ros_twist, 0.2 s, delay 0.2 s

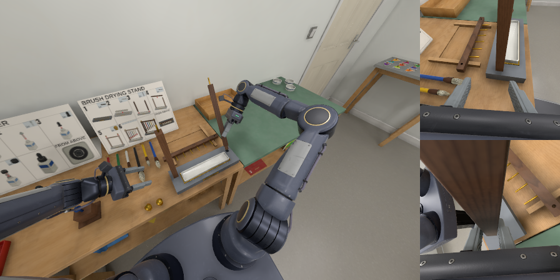R 454 -293 1003, -24 58 -78, 83 -30 -48, 24. L 395 101 978, 24 -78 -57, -97 -23 -10, 64. Base. Camera 44 -33 1502, 60 -27 -75, -41 -91 0

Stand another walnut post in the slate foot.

right_twist: {linear: {x: -0.026, y: -0.011, z: -0.042}, angular: {x: 0.04, y: -0.57, z: 0.64}}
right_gripper: {position: 0.000}
left_twist: {linear: {x: 0.000, y: 0.000, z: 0.000}, angular: {x: 0.00, y: 0.00, z: 0.00}}
left_gripper: {position: 0.064}
cmd_vel: {linear: {x: 0.000, y: 0.000}, angular: {z: 0.00}}
